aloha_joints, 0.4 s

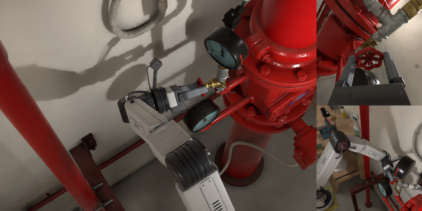R joints -1 32 104 -79 100 -95, 511 -179 1182, -26 -97 0, -58 15 80, 52. Camera 71 183 2429, 34 -18 -92, -54 -84 -3
[-0.009, 0.563, 1.824, -1.370, 1.753, -1.663, 0.76]

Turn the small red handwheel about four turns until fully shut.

[-0.009, 0.560, 1.824, -1.372, 1.753, -0.880, 0.61]
